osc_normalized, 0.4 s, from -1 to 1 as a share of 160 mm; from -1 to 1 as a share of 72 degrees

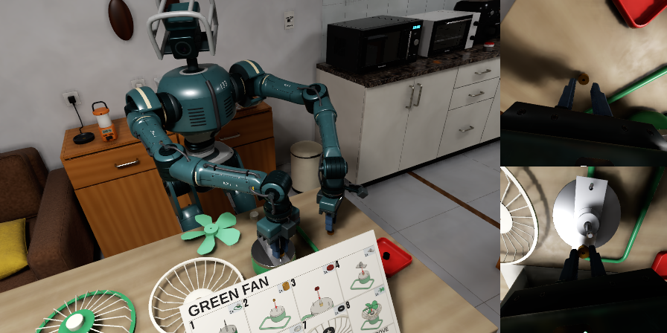R 620 -114 114, 0 0 -100, -10 99 0, 20. L 585 124 45, 0 0 -100, 42 -91 0, 29. Base. Camera 1110 -497 759, -72 46 -52, 58 81 -9

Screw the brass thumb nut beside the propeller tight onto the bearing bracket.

[-0.002, 0.000, -0.059, 0.000, 0.000, 0.000, 1.00, 0.000, 0.000, 0.000, 0.000, 0.000, 0.000, 0.48, 0.000, 0.000, 0.000]
